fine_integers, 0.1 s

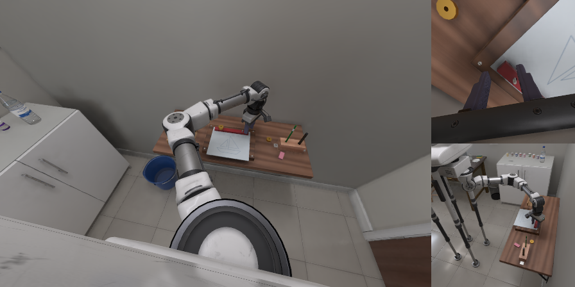R 800 -63 72, -1 0 -100, -85 53 1, 41. Base. Camera 244 14 632, 60 11 -79, 18 -98 0
80026,-6299,7188,15258,-27429,-81,4141,0,0,0

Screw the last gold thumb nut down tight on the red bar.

79974,-10377,6788,17475,-26068,-77,4141,-15,8,0
